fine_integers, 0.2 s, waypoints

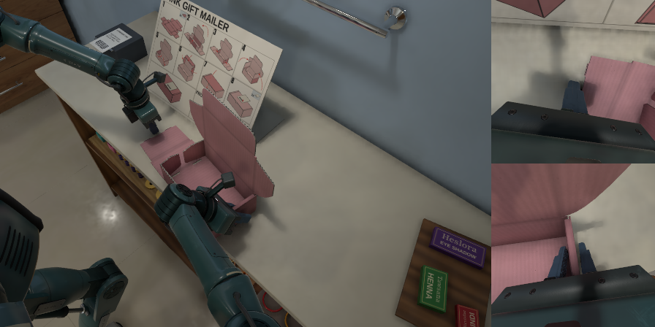R 503 -110 30, 64 -13 -75, 1 -98 18, 23. L 481 268 13, 14 0 -99, -2 -100 0, 0. Base. Camera 265 -432 771, 37 47 -80, 78 -62 0
50269,-10968,2984,27962,1119,10200,2286,48101,26761,1332,-31330,277,-2259,0,0,0,0

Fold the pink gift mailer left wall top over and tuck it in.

50355,-11037,2607,27902,1086,10338,2286,48228,26278,932,-31339,224,-2266,0,2,-2,-1
